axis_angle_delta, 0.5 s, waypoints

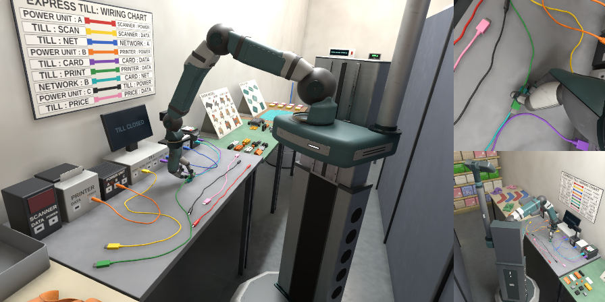R 321 -381 822, -62 -12 -78, 74 26 -62, 0, tips 46 41 120, 20 47 120, 5 37 70. Base. Camera 757 590 1343, -51 -78 -36, -85 53 5

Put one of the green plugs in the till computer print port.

position: 0.5 0.2 -0.4; rotation: 0.34 -0.60 -0.72 0.4; thumb: -0.6 0.3 0.0; index: 0.0 -0.2 -0.1; middle: -0.1 0.0 0.1
base: 0.0 0.0 0.0
